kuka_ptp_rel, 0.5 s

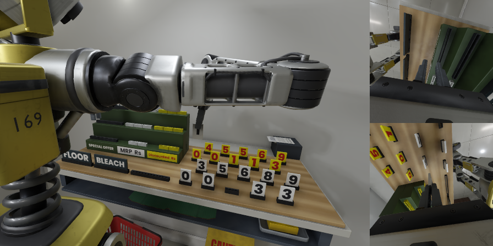R joints 33 91 -24 126 103 -90 137, 317 -332 215, 3 17 -98, -98 18 0, 5. L joints 109 37 -109 103 -76 78 -38, 436 134 194, 0 -4 -100, 98 -18 1, 22. Torso joints 481. Base. Camera -298 -344 399, 96 10 -28, 11 -99 2

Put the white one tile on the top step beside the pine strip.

R: PTP_REL {A1 32.21, A2 -28.60, A3 -22.06, A4 -9.86, A5 -6.80, A6 -14.71, A7 16.36}
R: GRIP(0.0)
L: PTP_REL {A1 -3.88, A2 6.43, A3 -7.58, A4 19.12, A5 -13.29, A6 -7.49, A7 14.00}
